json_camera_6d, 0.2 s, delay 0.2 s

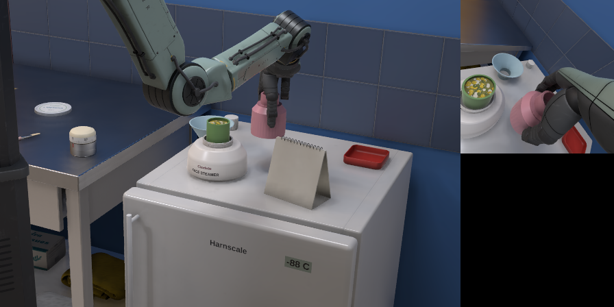R 94 -97 1816, -4 93 37, -6 -37 93, 75, tips 19 9 149, 31 103 150, 8 103 150, -13 52 68. Base. Camera 731, 3 -93 -37
{"arm": {"position": [0.094, -0.097, 1.816], "rotation": [-0.998, -0.018, -0.067, -0.056, -0.371, 0.927], "gripper": 0.075, "thumb": [0.019, 0.009, 0.149], "index": [0.031, 0.103, 0.150], "middle": [0.008, 0.103, 0.150], "ring": [-0.013, 0.052, 0.068]}, "base": [0.000, 0.000, 0.000]}

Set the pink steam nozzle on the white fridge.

{"arm": {"position": [0.131, -0.032, 1.850], "rotation": [-0.921, -0.168, 0.352, 0.389, -0.336, 0.858], "gripper": 0.060, "thumb": [0.022, 0.051, 0.142], "index": [0.029, 0.080, 0.148], "middle": [0.008, 0.081, 0.146], "ring": [-0.013, 0.051, 0.068]}, "base": [0.000, 0.000, 0.000]}
